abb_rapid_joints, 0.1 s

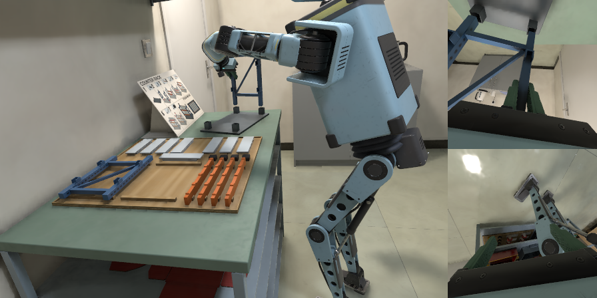R joints -12 25 -9 54 103 -41 60, 27 -333 454, 17 53 -83, -76 60 23, 110. L joints 122 -1 -113 49 -32 48 126, 630 -123 1057, 9 -70 -71, 99 12 1, 18. Torso joints 452. Base. Camera -328 1165 1271, 60 -72 -36, -79 -61 -10
T_ROB_R: MoveAbsJ [-11.9,25.1,-8.7,54.3,102.7,-41.0,60.1], vmax, fine, tool0;
T_ROB_R: g_MoveTo 110.0;
T_ROB_L: MoveAbsJ [122.2,-0.5,-112.6,49.2,-31.7,47.9,126.1], vmax, fine, tool0;
T_ROB_L: g_MoveTo 17.7;
Set_torso [452.0];
Set_base [0.0,0.0,0.0];

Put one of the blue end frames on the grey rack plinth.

T_ROB_R: MoveAbsJ [-11.9,25.0,-8.7,54.2,102.7,-41.0,60.1], vmax, fine, tool0;
T_ROB_L: MoveAbsJ [121.9,-0.9,-112.4,48.2,-31.4,48.8,126.1], vmax, fine, tool0;
T_ROB_L: g_MoveTo 0.2;
